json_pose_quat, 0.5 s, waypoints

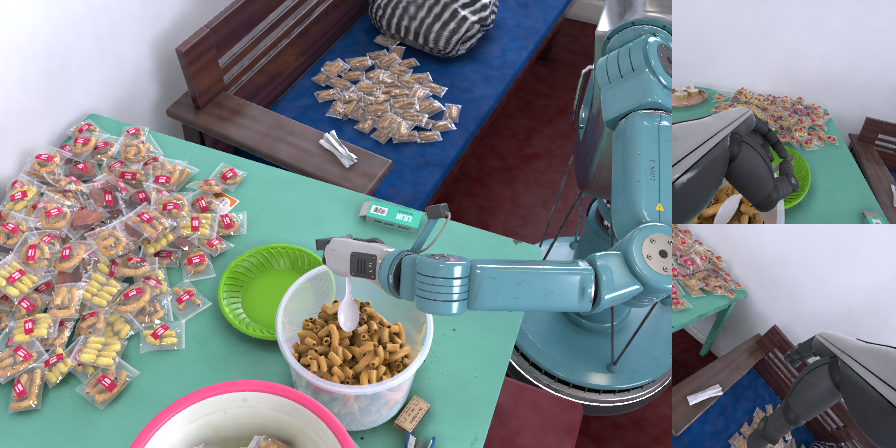R 567 25 281, 0 0 -100, 100 0 0, 96, tips 15 -12 123, 21 106 124, 4 106 125. L 422 570 189, 34 -70 -63, -91 -41 -4, 0, tips 17 -36 106, 19 -55 108, 6 -43 70. Camera 160 1269 1085, 25 -61 -75, -93 -38 1
{"right": {"position": [0.567, 0.025, 0.281], "rotation": [0.000, -0.707, -0.707, 0.000], "gripper": 0.096, "thumb": [0.015, -0.012, 0.123], "index": [0.021, 0.106, 0.124], "middle": [0.004, 0.106, 0.125]}, "left": {"position": [0.422, 0.570, 0.189], "rotation": [0.219, 0.754, -0.499, 0.368], "gripper": 0.000, "thumb": [0.017, -0.036, 0.106], "index": [0.019, -0.055, 0.108], "middle": [0.006, -0.043, 0.070]}}

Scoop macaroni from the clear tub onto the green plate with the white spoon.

{"left": {"position": [0.408, 0.599, 0.150], "rotation": [0.192, 0.773, -0.511, 0.324], "thumb": [0.017, -0.039, 0.104], "index": [0.019, -0.051, 0.106], "middle": [0.006, -0.043, 0.069]}}
